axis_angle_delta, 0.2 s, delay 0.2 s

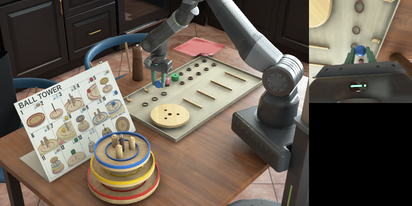R 573 238 57, 0 0 -100, 81 58 0, 33. Base. Camera -1067 1063 1152, 75 -37 -55, -44 -90 -1

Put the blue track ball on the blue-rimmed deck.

position: -6.1 6.1 3.2; rotation: -0.23 -0.11 0.97 1.0; gripper: 0.0
base: 0.0 0.0 0.0
